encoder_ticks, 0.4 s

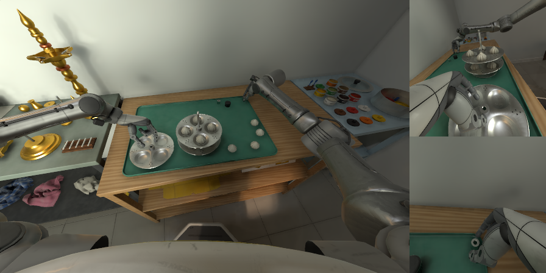R joints 55 35 -40 64 48 -53 52, 870 -234 29, 8 40 -91, 98 -21 0, 19, tips 14 26 134, 17 75 135, 7 47 80, -11 43 72. L joints 40 80 -46 122 112 -52 -10, 487 254 56, -34 -23 -91, -55 84 -1, 22, tips 14 -24 134, 16 -78 135, 7 -47 80, -11 -44 71. Torso joints 642. Camera 132 3 535, 63 1 -78, 2 -100 0
2679,2444,1589,2782,2595,1441,2637,19,14,26,134,17,75,135,7,47,80,-11,43,72,2502,2953,1524,3437,3319,1459,1929,22,14,-24,134,16,-78,135,7,-47,80,-11,-44,71,642

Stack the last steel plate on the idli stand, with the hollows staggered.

2678,2439,1587,2774,2590,1448,2637,9,16,33,134,17,66,135,7,47,81,-11,43,72,2502,2953,1525,3437,3319,1459,1929,23,15,-24,134,16,-78,135,7,-47,80,-11,-44,71,642
